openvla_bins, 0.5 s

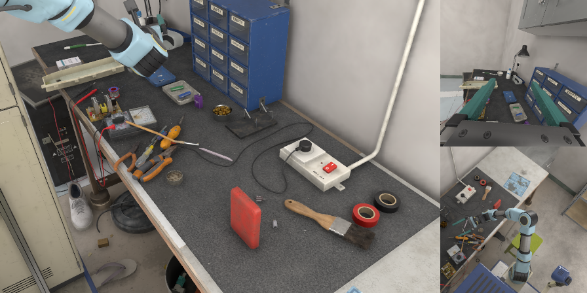R -199 -316 1025, -20 -53 82, 97 -24 8, 80. Camera 1508, -1 -79 -62

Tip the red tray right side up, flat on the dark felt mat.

140 150 126 84 175 110 255
